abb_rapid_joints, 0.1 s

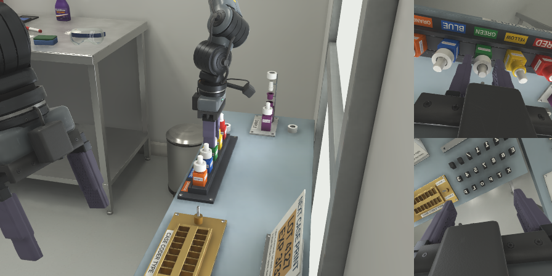R joints -19 -4 4 127 9 -87 -14, 380 -274 272, 34 0 -94, 0 -100 0, 94. L joints 22 59 -76 100 -43 -37 -54, 250 315 80, 0 0 -100, -27 96 0, 36. Torso joints 758. Base. Camera 713 -544 586, -43 78 -46, 87 49 1
T_ROB_R: MoveAbsJ [-19.3,-3.7,4.2,126.8,8.7,-87.3,-14.3], vmax, fine, tool0;
T_ROB_R: g_MoveTo 94.0;
T_ROB_L: MoveAbsJ [21.6,58.7,-76.2,100.4,-43.0,-36.7,-53.9], vmax, fine, tool0;
T_ROB_L: g_MoveTo 35.9;
Set_torso [757.7];
Set_base [0.0,0.0,0.0];

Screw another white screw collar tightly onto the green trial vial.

T_ROB_L: MoveAbsJ [17.2,58.2,-70.5,100.2,-44.2,-37.7,-28.9], vmax, fine, tool0;
Set_base [0.0,-0.1,0.0];
